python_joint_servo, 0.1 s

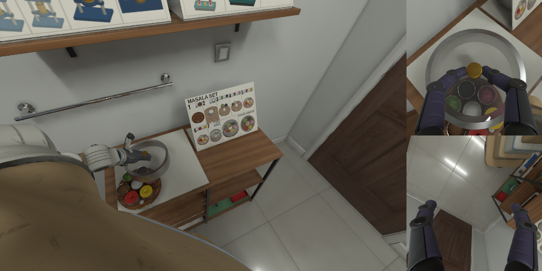R joints -13 139 18 120 -60 39 55, 302 -398 467, 0 0 -100, 0 100 0, 126, tips 0 -74 146, 0 74 147. L joints -36 16 39 122 -48 -42 139, 267 479 172, 61 15 -78, 23 -97 0, 20, tips 0 19 145, 0 -18 146. Torso joints 671. Base. Head 33 49. Camera 78 43 758, 55 36 -76, 55 -84 0
right.servo_j([-0.226, 2.423, 0.310, 2.102, -1.051, 0.673, 0.957])
right.gripper.move(0.126)
right.move_thumb(0.000, -0.074, 0.146)
right.move_index(0.000, 0.074, 0.147)
left.servo_j([-0.623, 0.283, 0.682, 2.136, -0.834, -0.734, 2.434])
left.gripper.move(0.020)
left.move_thumb(0.000, 0.019, 0.145)
left.move_index(0.000, -0.018, 0.146)
torso.move(0.671)
base.move(0.000, 0.000, 0.000)
head.move(0.581, 0.857)

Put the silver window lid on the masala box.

right.servo_j([-0.227, 2.423, 0.310, 2.102, -1.051, 0.672, 0.957])
left.servo_j([-0.799, 0.234, 0.772, 2.172, -0.848, -0.550, 2.358])
left.gripper.move(0.006)
left.move_thumb(0.000, -0.003, 0.135)
left.move_index(0.000, 0.015, 0.129)
head.move(0.579, 0.857)
